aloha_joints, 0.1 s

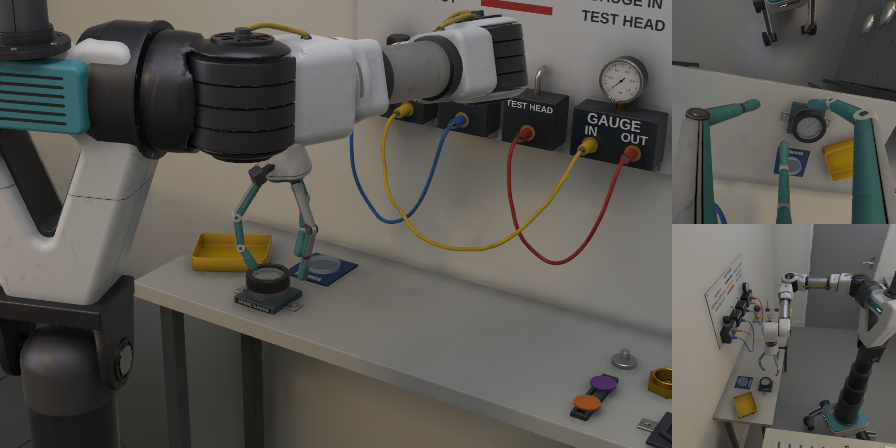R joints 86 36 -105 109 80 -75 26, 537 -105 97, 0 0 -100, 66 75 0, 82, tips 0 -48 200, 41 24 200, -41 24 200. Torso joints 483. Base. Camera -971 -533 841, 89 21 -40, 23 -97 0
[1.494, 0.625, -1.830, 1.904, 1.402, -1.312, 0.458, 0.47, 0.000, -0.048, 0.200, 0.041, 0.024, 0.200, -0.041, 0.024, 0.200, 0.483, 0.000, 0.000, 0.000]

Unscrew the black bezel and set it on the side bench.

[1.496, 0.635, -1.831, 1.921, 1.397, -1.313, 0.466, 0.47, 0.000, -0.048, 0.200, 0.041, 0.023, 0.200, -0.041, 0.023, 0.200, 0.483, 0.039, 0.010, 0.066]
